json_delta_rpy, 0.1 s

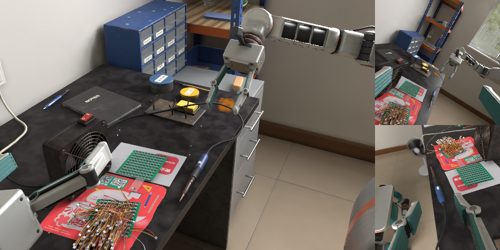R 520 -282 128, 5 83 -56, 100 -3 3, 61. L 564 255 307, 20 -98 -7, -94 -21 28, 144. Camera 220 562 629, 36 -76 -54, -90 -43 1

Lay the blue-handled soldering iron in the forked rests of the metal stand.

{"right": {"position": {"x": 2.8, "y": 15.2, "z": -15.7}, "rotation": {"roll": -1.6, "pitch": 0.4, "yaw": 2.1}}, "left": {"position": {"x": 0.0, "y": -0.3, "z": 0.0}}}
